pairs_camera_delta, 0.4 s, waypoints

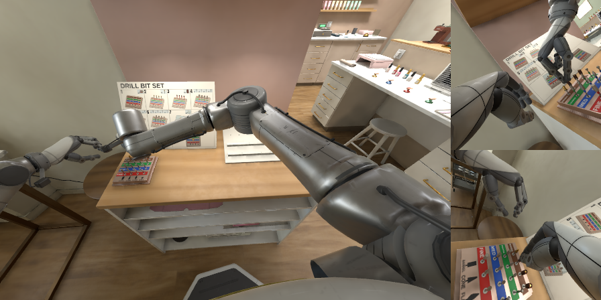R -380 14 626, -6 67 74, -75 -52 41, 0, tips 19 51 132, 18 60 137, 7 48 72, -11 45 64. L -518 10 611, 21 20 96, -30 94 -13, 15, tips 16 -35 134, 24 -66 136, 6 -66 135, -11 -67 131. Base. Head -14 45. Camera 518, 0 -71 -71

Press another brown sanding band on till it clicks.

R: position x=+1 y=-4 z=-4 rotation rx=-0.3 ry=+0.3 rz=-0.2 thumb thumb_x=-3 thumb_y=-16 thumb_z=+2 index index_x=-1 index_y=+7 index_z=-1 middle middle_x=+0 middle_y=-1 middle_z=+8 ring ring_x=+0 ring_y=-1 ring_z=+6 | L: position x=+0 y=+0 z=+1 rotation rx=-0.1 ry=+0.0 rz=+0.0 grip=-1 thumb thumb_x=+0 thumb_y=+1 thumb_z=+1 index index_x=+0 index_y=+0 index_z=+0 middle middle_x=+0 middle_y=+0 middle_z=+1 ring ring_x=+0 ring_y=-1 ring_z=+0 | base forward=+0 left=+0 turn_left=+0.0 | head pan=+0.1 tilt=+0.0
